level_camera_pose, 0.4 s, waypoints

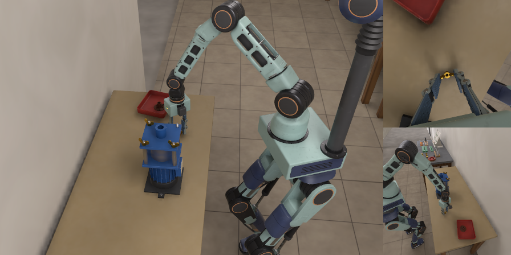R -60 1184 1306, 1 100 0, 87 -1 49, 40. Base. Camera 1212, 0 66 75, 100 0 0
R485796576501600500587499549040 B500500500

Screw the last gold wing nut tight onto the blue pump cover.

R485773574501600500562499578029
